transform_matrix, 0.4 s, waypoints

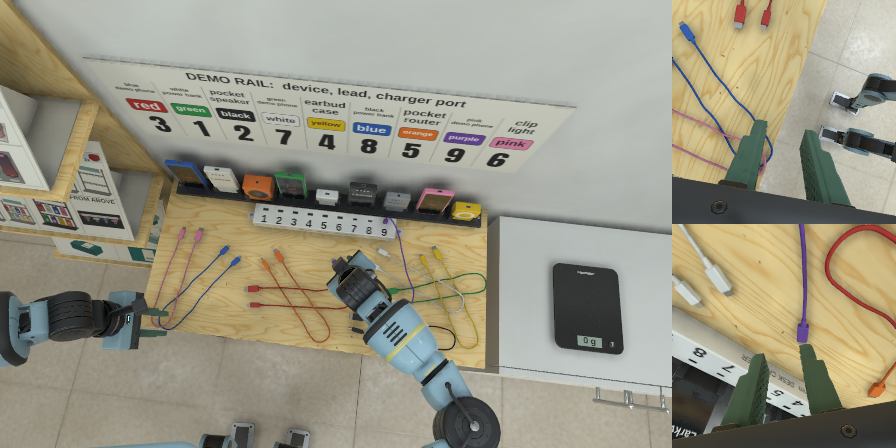R 613 -228 69, 42 16 -90, -76 60 -25, 28. L 417 159 157, 6 -40 -91, -99 -14 0, 30. Base. Camera 388 -232 1123, 30 4 -95, 12 -99 0
right matrix: -0.497 -0.761 0.417 0.613 -0.785 0.599 0.158 -0.228 -0.370 -0.249 -0.895 0.069; gripper: 0.028
left matrix: 0.130 -0.990 0.061 0.417 -0.904 -0.144 -0.402 0.159 0.407 -0.003 -0.913 0.157; gripper: 0.030
base: 0.000 0.000 0.000

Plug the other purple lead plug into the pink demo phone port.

right matrix: -0.687 -0.656 0.312 0.616 -0.592 0.755 0.282 -0.211 -0.421 0.009 -0.907 0.042
left matrix: 0.130 -0.990 0.061 0.417 -0.904 -0.144 -0.403 0.159 0.407 -0.003 -0.913 0.158
